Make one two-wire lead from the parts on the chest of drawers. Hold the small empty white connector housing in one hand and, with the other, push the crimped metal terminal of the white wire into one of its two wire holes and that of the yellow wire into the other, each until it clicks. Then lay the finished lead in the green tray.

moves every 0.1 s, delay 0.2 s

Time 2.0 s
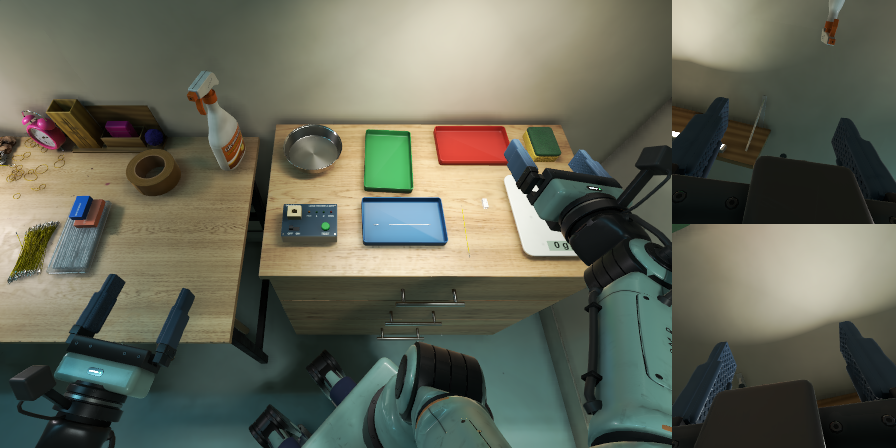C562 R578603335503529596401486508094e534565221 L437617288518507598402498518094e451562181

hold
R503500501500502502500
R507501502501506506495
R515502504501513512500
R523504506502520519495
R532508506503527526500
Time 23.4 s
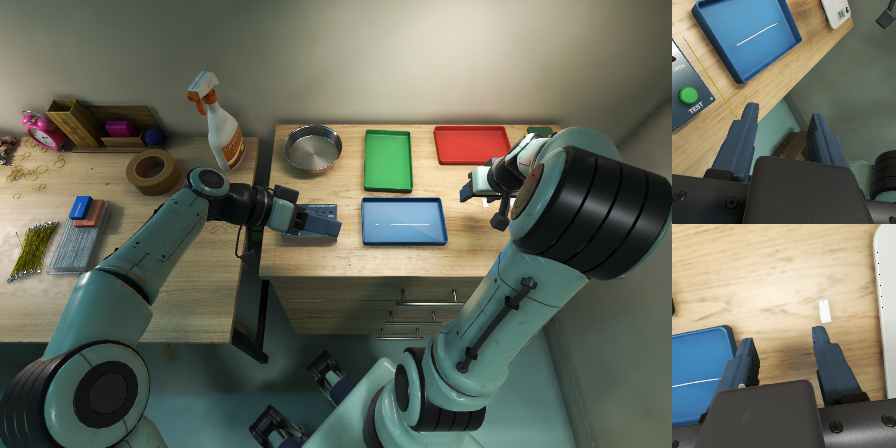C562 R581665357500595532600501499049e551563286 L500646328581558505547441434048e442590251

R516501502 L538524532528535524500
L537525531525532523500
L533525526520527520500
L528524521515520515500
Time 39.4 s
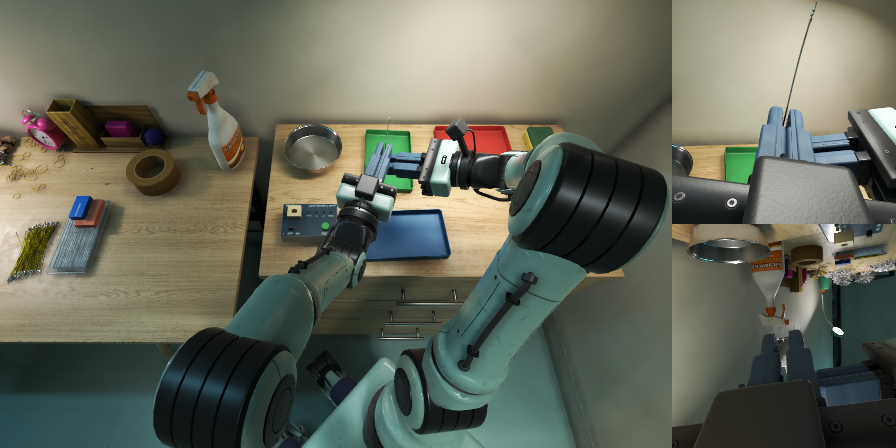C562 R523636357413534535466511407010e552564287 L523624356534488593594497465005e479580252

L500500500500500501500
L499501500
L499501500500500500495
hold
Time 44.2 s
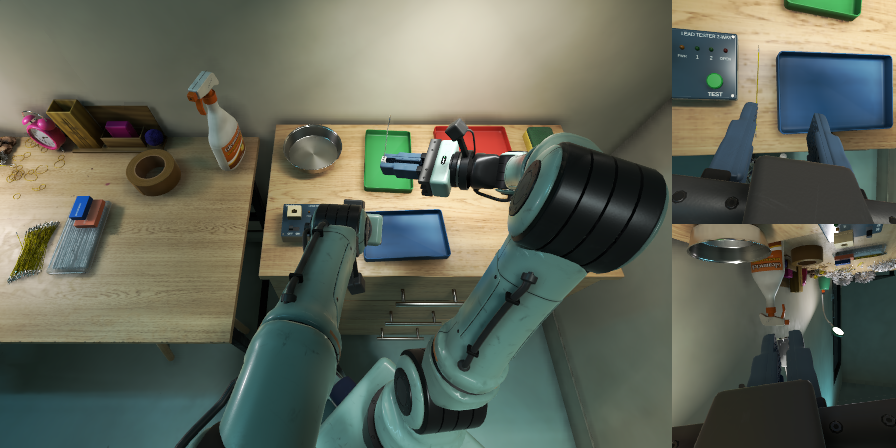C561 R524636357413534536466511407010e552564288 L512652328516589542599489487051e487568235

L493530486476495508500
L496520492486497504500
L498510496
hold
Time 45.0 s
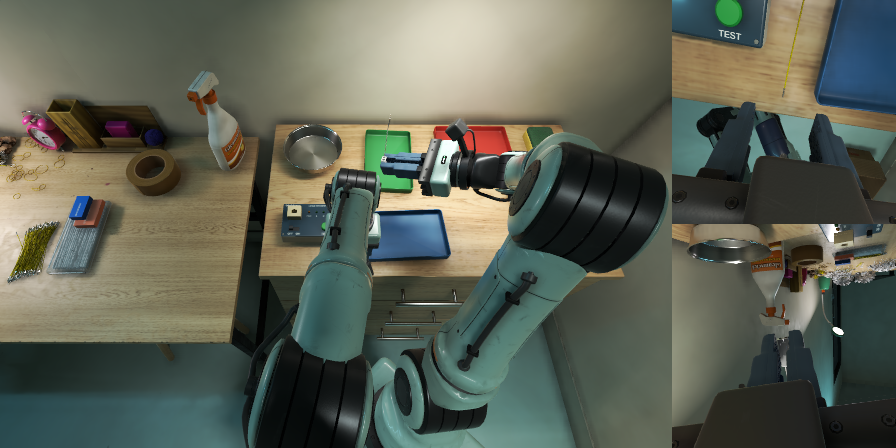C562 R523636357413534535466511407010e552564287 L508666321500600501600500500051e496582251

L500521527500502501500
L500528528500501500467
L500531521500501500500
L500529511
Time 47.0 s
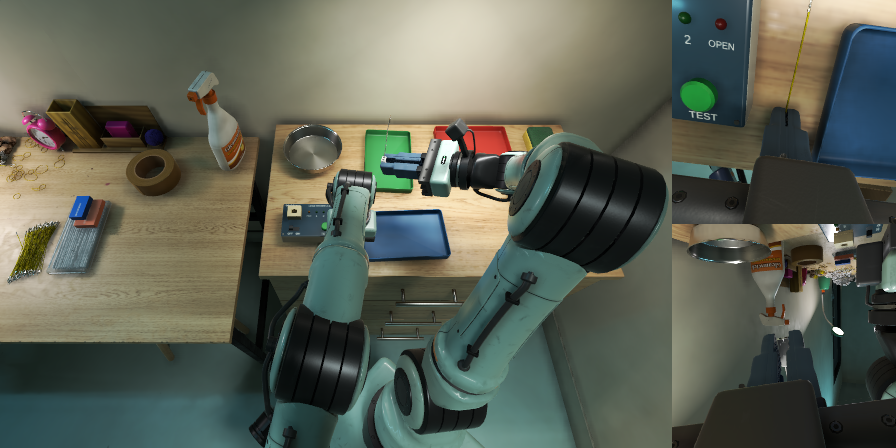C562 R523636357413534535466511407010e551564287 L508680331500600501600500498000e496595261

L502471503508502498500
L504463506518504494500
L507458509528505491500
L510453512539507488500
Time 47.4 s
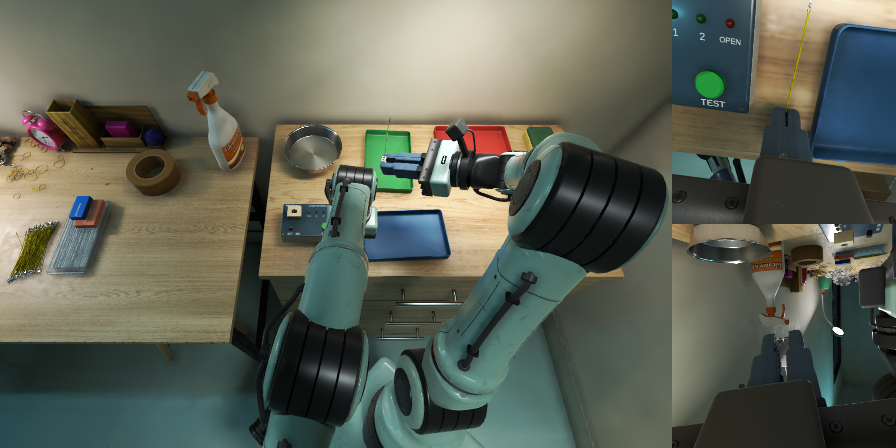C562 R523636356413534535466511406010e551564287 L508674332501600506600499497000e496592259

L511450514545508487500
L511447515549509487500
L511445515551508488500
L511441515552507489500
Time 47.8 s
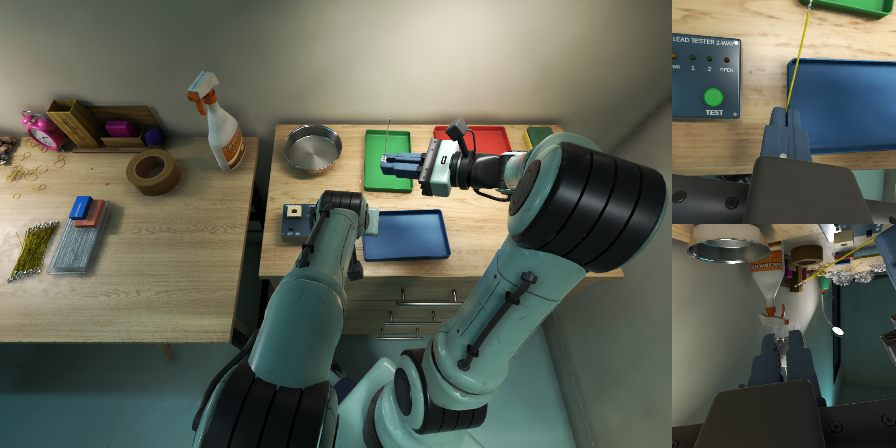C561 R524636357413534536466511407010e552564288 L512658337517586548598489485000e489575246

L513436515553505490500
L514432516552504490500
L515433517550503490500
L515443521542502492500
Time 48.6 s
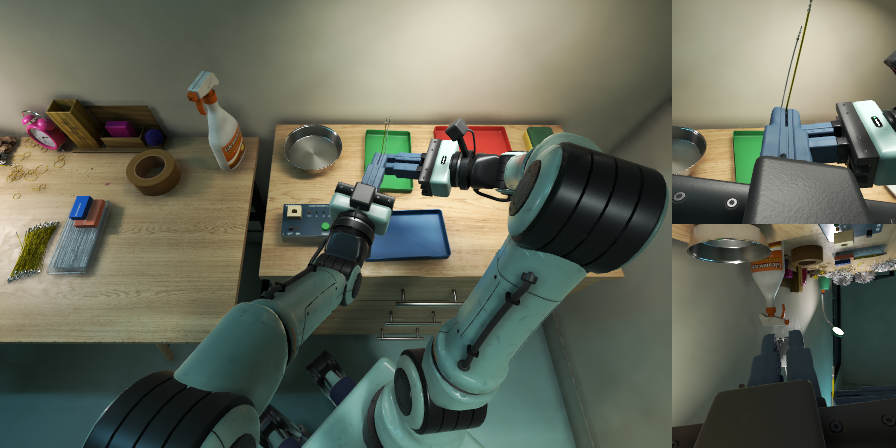C562 R523636357413534535466511407010e552564287 L520619348534494594594499466000e474572242

L504504512
L502503505
hold
hold
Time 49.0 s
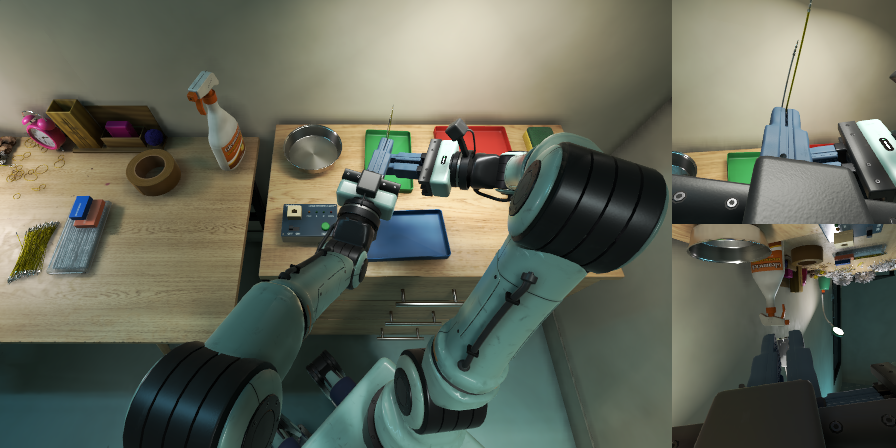C562 R523636356413534535466511407010e552564287 L523619354534488593594499466000e477576248

hold
L500502500
L499503501
L498504501
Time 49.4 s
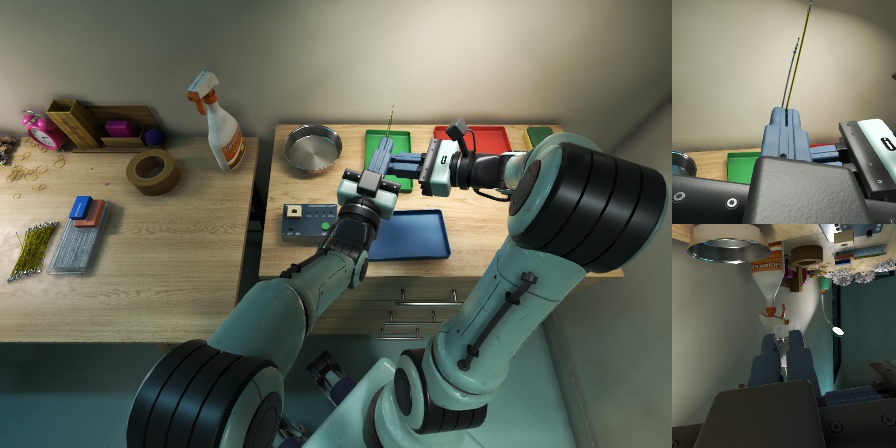C562 R523636357413534535466511407010e552564287 L523619354534488593594499466000e477577249

L498505502
L499506501
L500507501
L500509501
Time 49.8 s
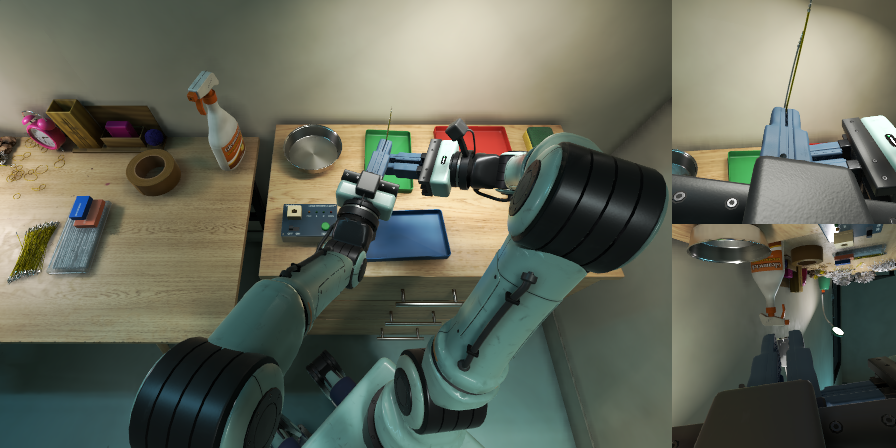C562 R523636357413534535466511407010e552564287 L522620355534489593594499466000e477577249

L500511501
L500511501
L500508501
hold
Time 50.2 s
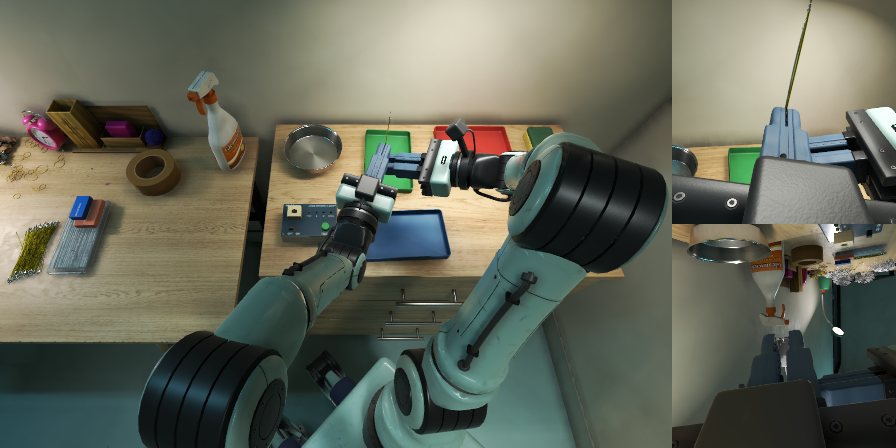C562 R523636357413534535466511407010e551564287 L522623355534489593594499466000e477579251

L500502500
hold
hold
hold
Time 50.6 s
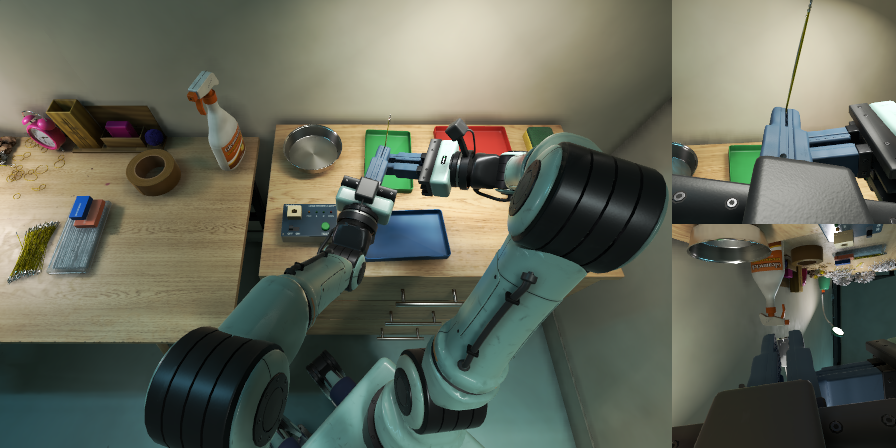C562 R523636357413534535466511407010e552564287 L522625355534488593594499466000e478580252

hold
hold
hold
L501502501
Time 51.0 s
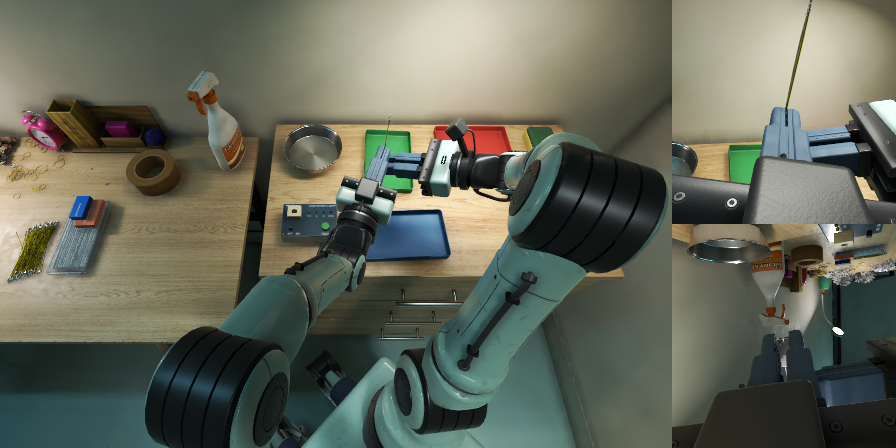C562 R523636357413534535466511407010e551564287 L522625355534488593594499466000e478580252

L501504501499500500500
L501507501498500499500
L500511501496501499500
L500514502496501499500
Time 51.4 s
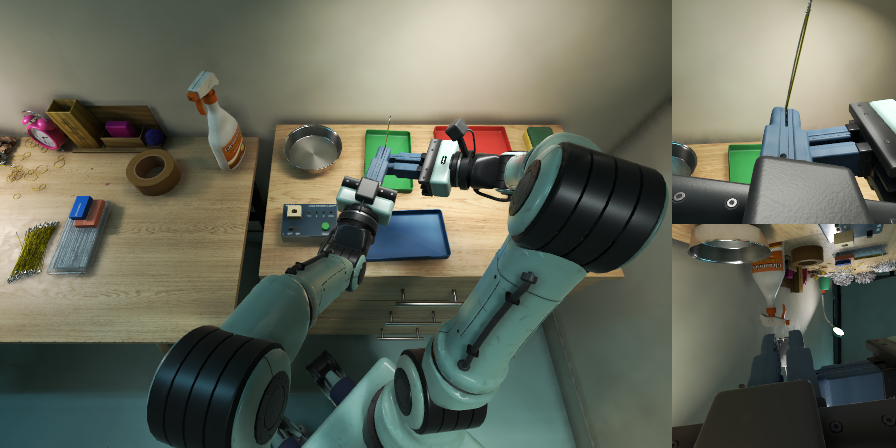C562 R523636357413534536466511407010e552564287 L522626355534489593594499466000e478580252

L501516502495501500500
L501517502495500500500
L501516501
hold
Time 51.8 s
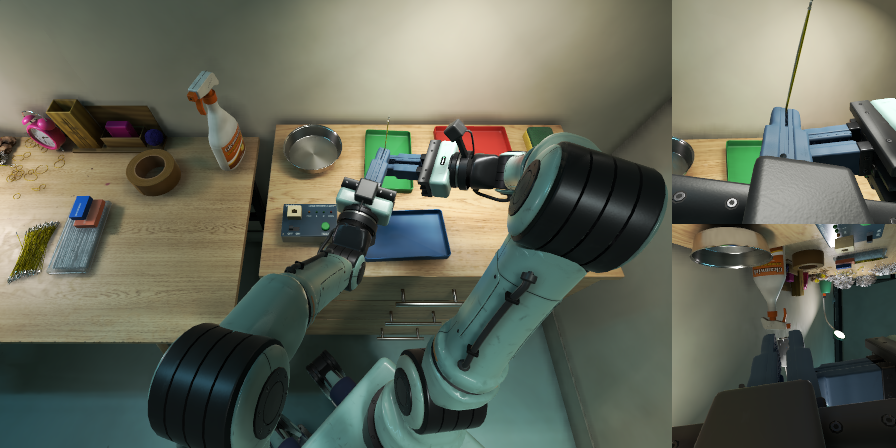C562 R524638357414536536466511407010e552564287 L522627356534490593594497465000e477581253

L500514501496500501500
hold
hold
L500510500496500502500
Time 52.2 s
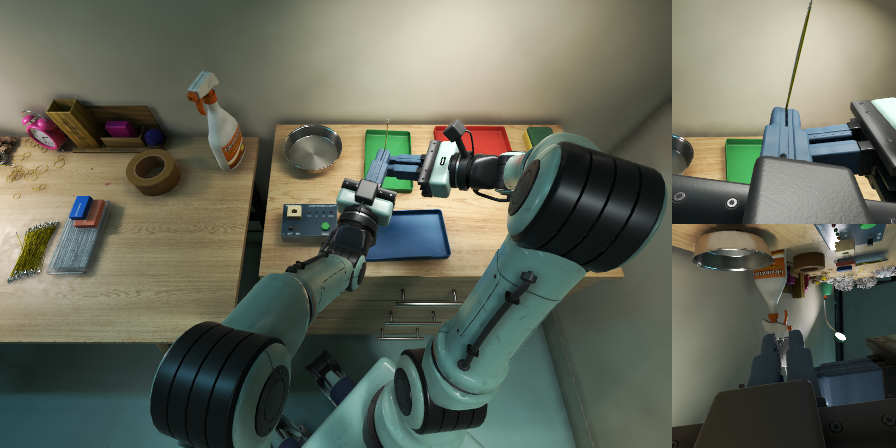C562 R524638357414537536466511407010e551564287 L523628356534490594594496466000e478581254

L500507500497500502500
L500501499498500503500
L500497499500500503500
L500494499
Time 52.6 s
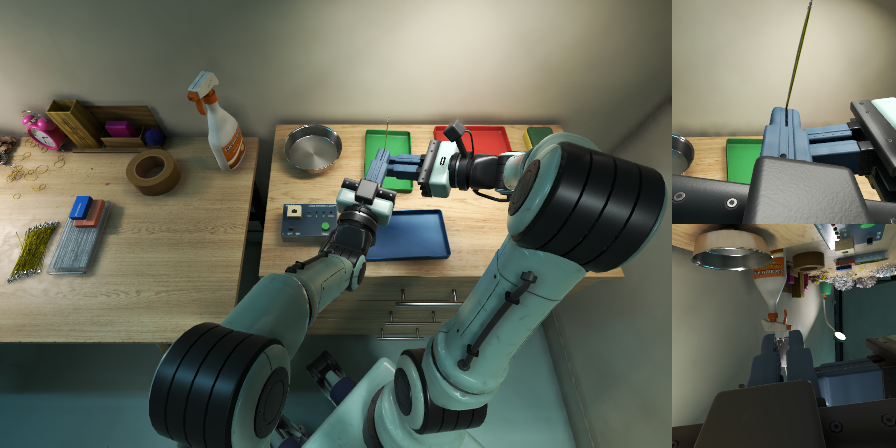C562 R524638357414536536466511407010e551564287 L522628356534490594594496466000e477581253

L500494499500500502500
L500496499500500501500
L500497500
hold
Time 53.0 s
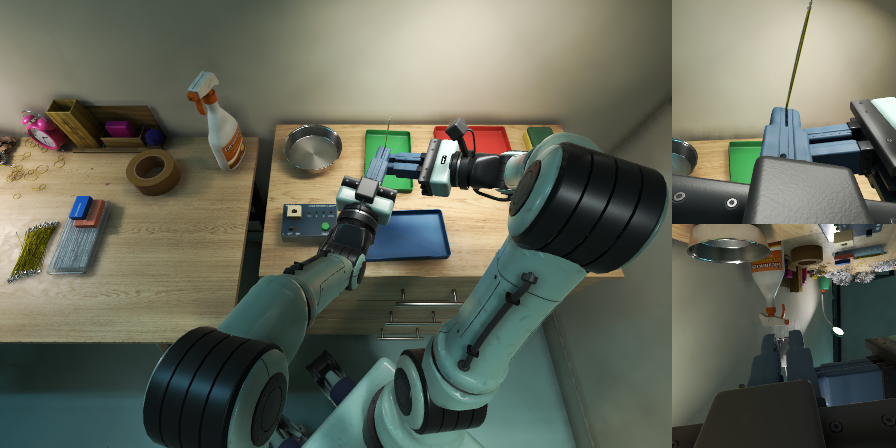C562 R523636357413534535466511406010e552564287 L522626356534491594594499466000e477580252

L500498500
hold
L500498500500500500512
hold
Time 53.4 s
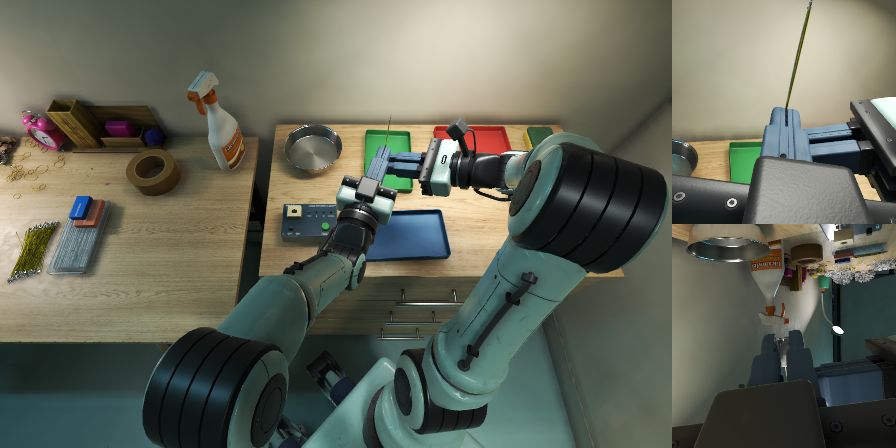C562 R523636357413533535466511406010e552564287 L522626356534491594594500466000e477580252

L500499500
hold
L500501499500500500503
L498500494
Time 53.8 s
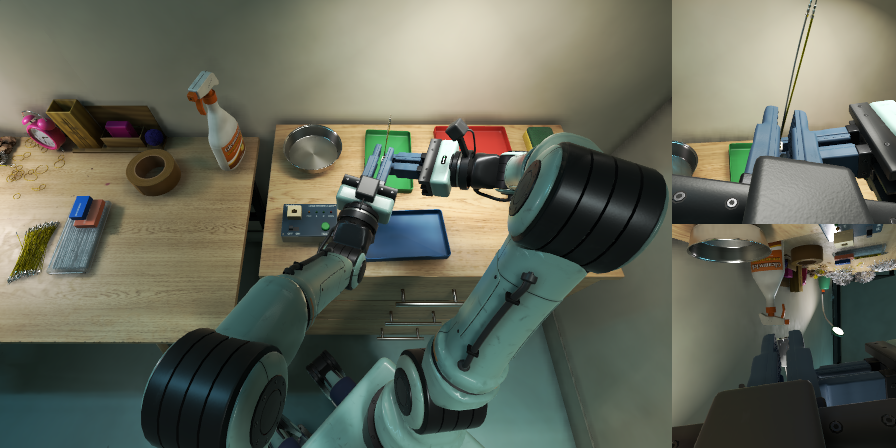C562 R523636357413534535466511407010e552564287 L522625356534490594594500466013e477580252

L495500488500500500515
L488500478
R500500501501500499500 L481502469500500500510
R501502504503499496500 L471505463
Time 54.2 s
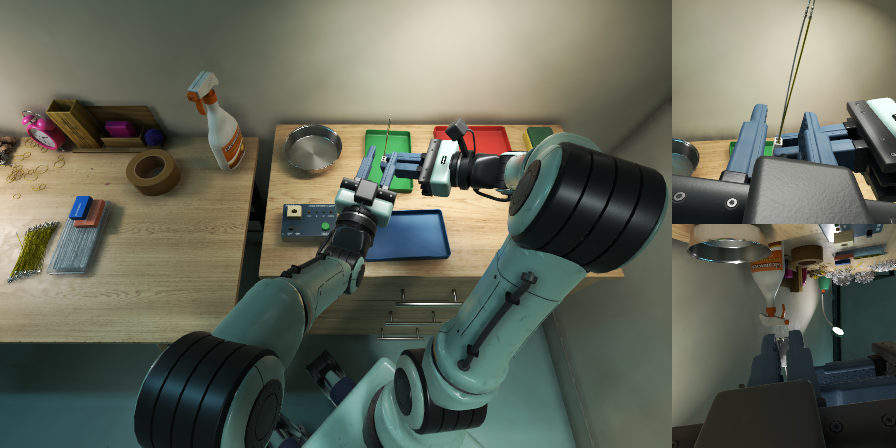C562 R523636356413534535466511406010e551564287 L521625353534490594594500466031e477579251

R501504509506498491500 L464510460500500500509
R503508517510497483500 L458514460
R505512526515495475500 L455517461500500500509
R507515534519492467500 L455518463e475496489
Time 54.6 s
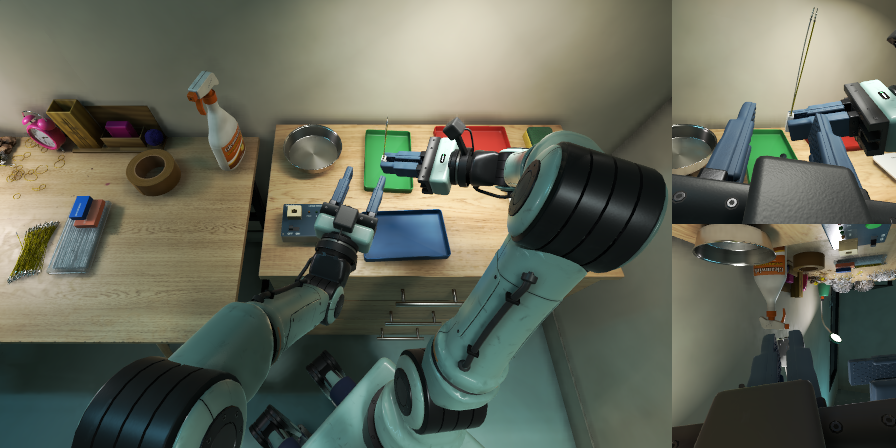C562 R524637358414538536469517407010e551564287 L512627341534491594594500466050e470574246

R509518540521489461500 L457517466e477498491
R510518543521485458500 L466513473e482499493
R511518543519483456500 L475509481
R512518543517480456500 L486506490
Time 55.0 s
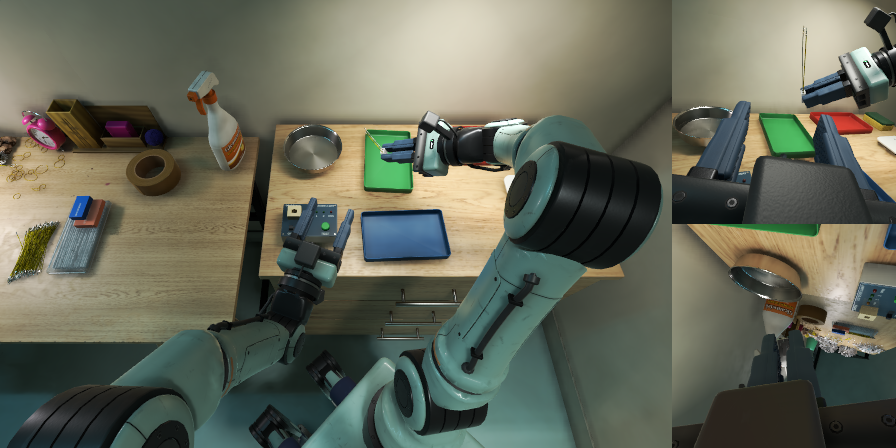C562 R526643370430560538491546412010e551564288 L497633328534491594594500466059e462573241

R512517543514479456500
R512517543511476457500
R512517543507475457500
R512517542504473458500
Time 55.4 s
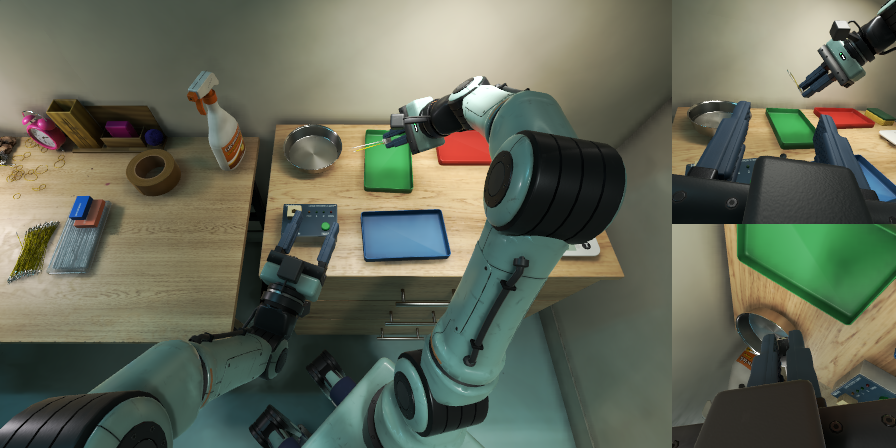C561 R531649385458582539538555425010e548567295 L493635325534490593594500465059e458573241

R513517541501473459500
R512519537498475462500
R511523532497478467500
R508526523497484476500
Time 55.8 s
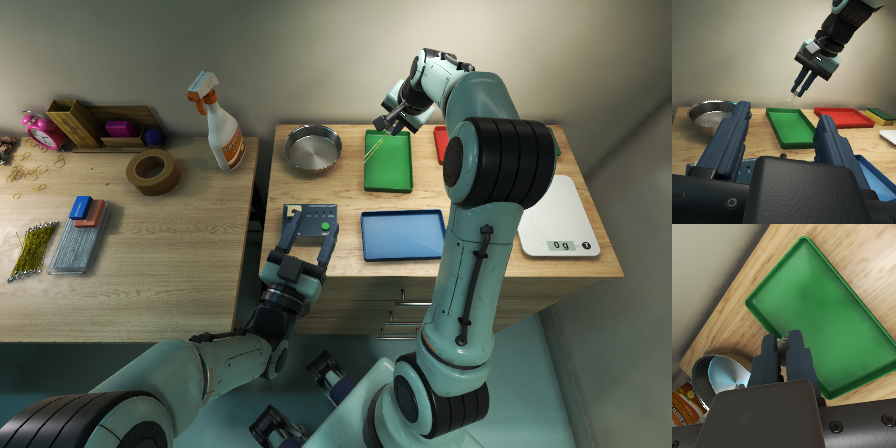C562 R534655399490593535580528447010e542574306 L492635324534490594594500466059e458573240

R506527516497489484500
R503524508498494491500
R502519503
R500512500
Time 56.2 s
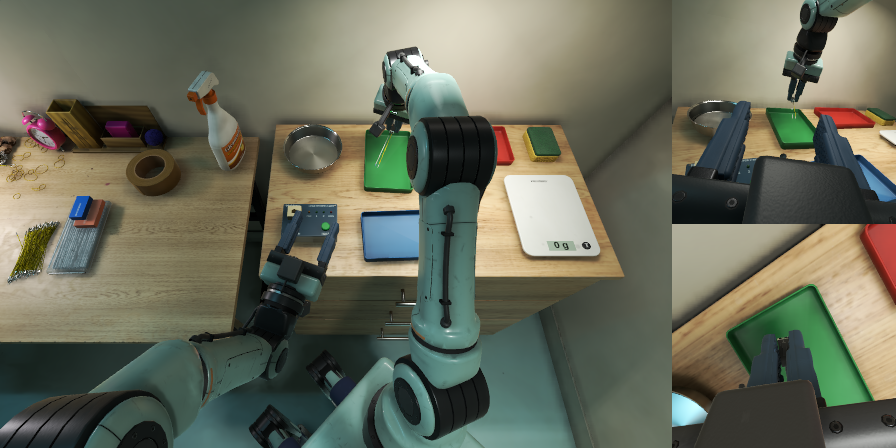C562 R536663407510595531593502463010e534583317 L492635324534490594594500466059e458573240

hold
R500502500
hold
hold
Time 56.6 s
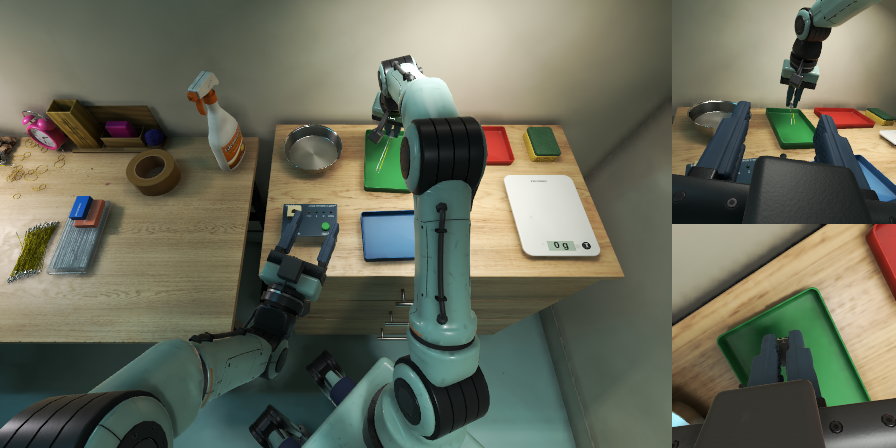C562 R536667407512594531593500464010e533586319 L492635324534490594594500466059e458573240

R501504500
R502510500
R503517500
R503522500
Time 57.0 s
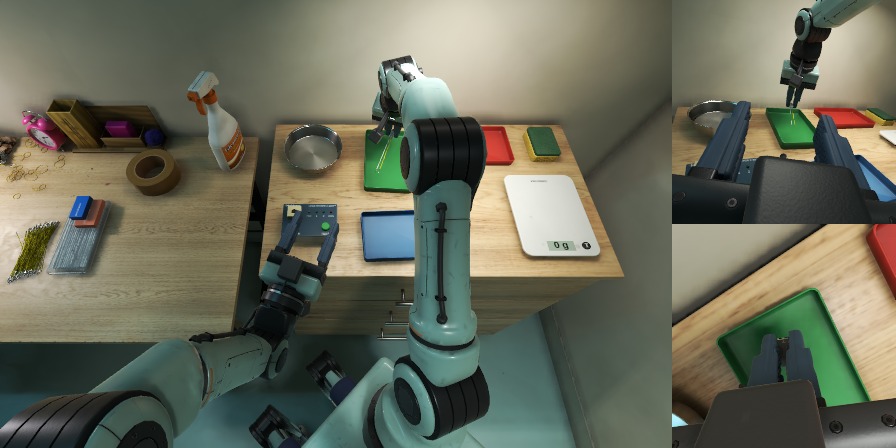C562 R536668407512594531593500464010e533586319 L492635324534490594594500466059e458573240

R502522500
R501519500
R501513500
R501508500
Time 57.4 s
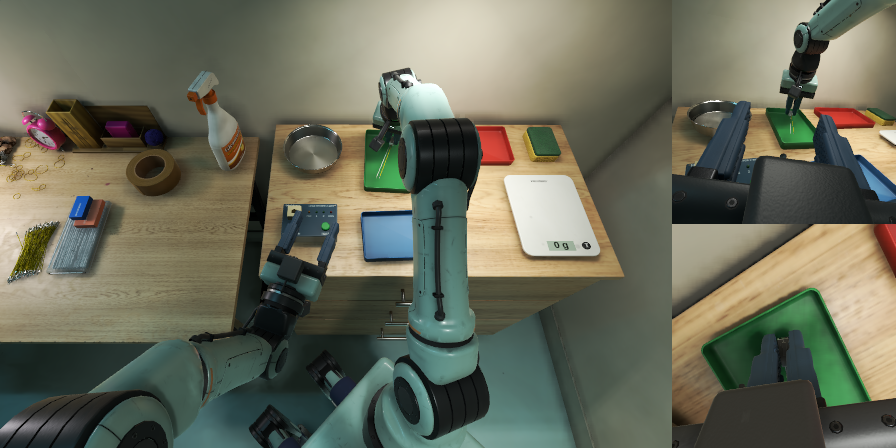C562 R537675407512594531593500464010e532588321 L492635324534490594594500466059e458573240

R500504500
hold
hold
hold
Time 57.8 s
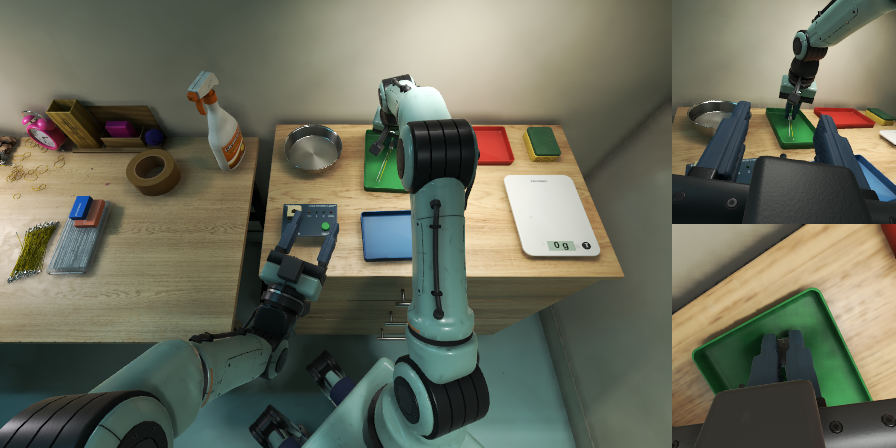C562 R538678407512594531593500464010e532589322 L492635324534490594594500466059e458573240

hold
R500500500500500500510
R500500500500500500509
hold
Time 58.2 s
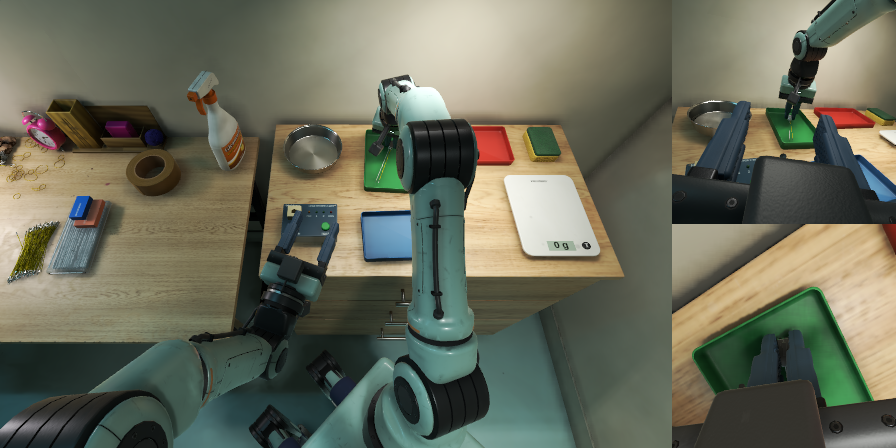C562 R537678407512594531593500464015e532589322 L492635324534490594594500466059e458573240

hold
R500497500
R500493499
R501485497
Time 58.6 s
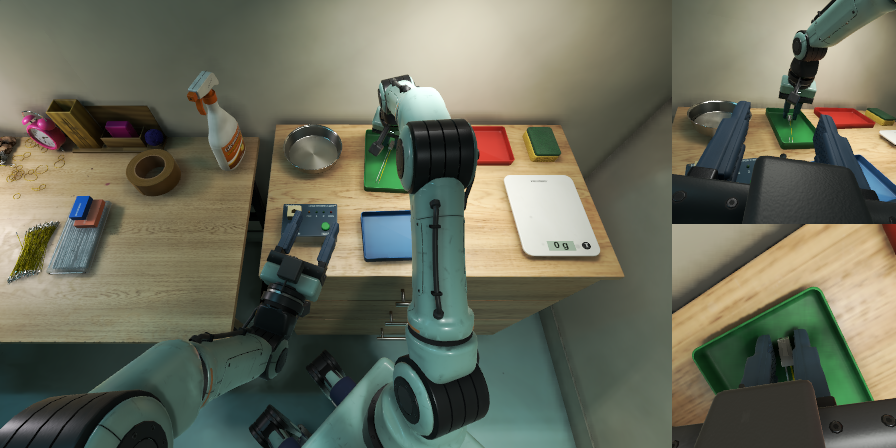C562 R537678407512594531593500464019e532589322 L492635324534490594594500466059e458573240

R503477494
R508469488500500500511
R514465480
R522461471500500500516
